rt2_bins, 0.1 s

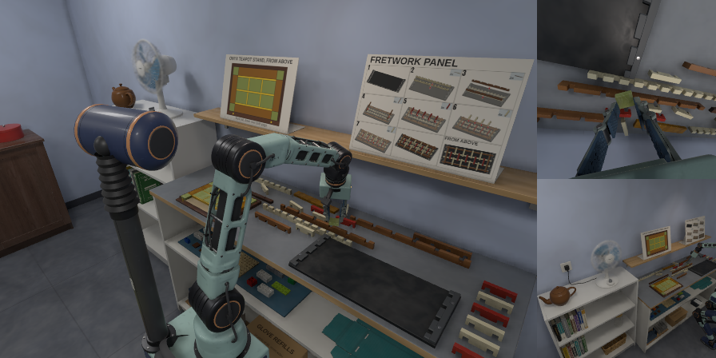R 553 9 74, 31 18 -93, -50 87 0, 33. Base. Camera -286 -521 694, 63 64 -43, 70 -72 -4

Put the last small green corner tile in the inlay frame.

0 120 150 129 127 131 122 215 128 128 128
